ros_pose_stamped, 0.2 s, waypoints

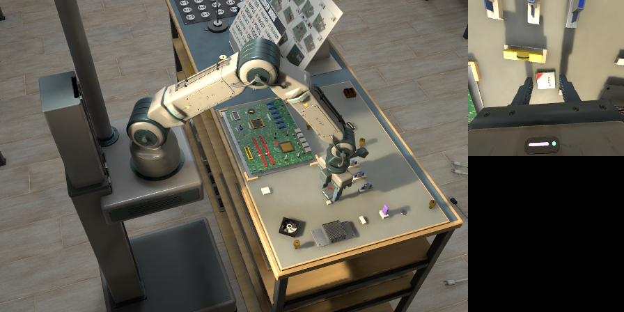R 550 -222 23, -1 1 -100, 18 -98 -1, 49. Base. Camera -25 -1017 1257, 20 63 -75, 95 -32 -1
pose: {position: {x: 0.5496, y: -0.2217, z: 0.0232}, orientation: {x: -0.996, y: -0.089, z: 0.003, w: 0.003}}
gripper: {position: 0.0488}
base: {forward: 0.0000, left: 0.0000, turn_left: 0.000}

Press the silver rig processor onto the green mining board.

pose: {position: {x: 0.5495, y: -0.2217, z: 0.0234}, orientation: {x: -0.996, y: -0.089, z: 0.003, w: 0.003}}
gripper: {position: 0.0278}
